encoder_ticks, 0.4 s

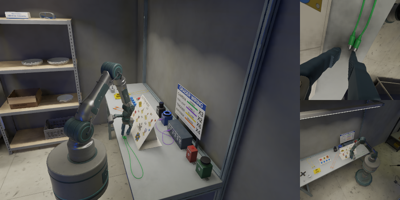R joints -58 42 117 18 28 -69, 235 401 20, -18 -1 -98, -92 -34 18, 26. Torso joints 281. Base. Camera 391 -910 957, 4 90 -43, 100 -3 3
1384,2529,3378,2256,2369,1268,26,281,0,0,2048

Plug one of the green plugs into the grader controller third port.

1385,2532,3380,2260,2364,1262,26,281,0,0,2048
